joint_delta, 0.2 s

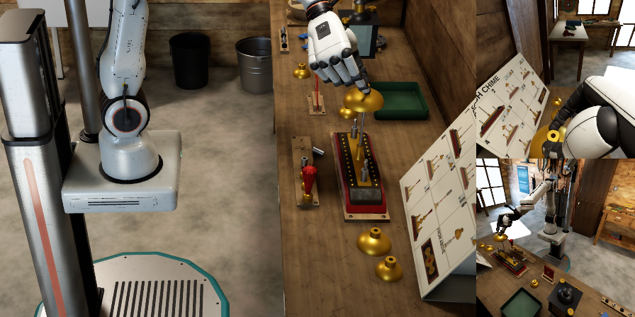R joints -14 5 100 -76 85 119, 653 -52 288, 56 -12 -82, -21 -98 0, 8, tips 21 44 176, 23 82 178, 9 64 89, -14 61 80, -31 59 72. Torso joints 440. Base. Camera 325 -1452 1040, 1 82 -57, 100 -2 -1

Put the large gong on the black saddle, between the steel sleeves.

R483524486500510509492t502515496i502486495m500500501r500500500l501500500 B500500500
